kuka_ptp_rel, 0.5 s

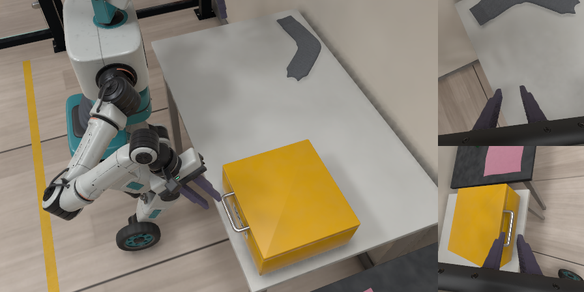R joints 112 132 -68 125 -86 99 -100, 221 -570 198, 50 -17 -85, -86 -7 -50, 28. L joints 119 56 -111 104 -80 80 -147, 498 281 123, 20 -4 -98, -21 -98 0, 42. Torso joints 262. Base. Camera 110 -1053 1107, 16 57 -81, 96 -27 0

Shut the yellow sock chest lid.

R: PTP_REL {A1 -1.65, A2 0.21, A3 3.08, A4 -0.26, A5 1.96, A6 0.88, A7 0.08}
L: PTP_REL {A1 -0.04, A2 0.06, A3 -0.03, A4 0.05, A5 -0.05, A6 -0.06, A7 -0.01}
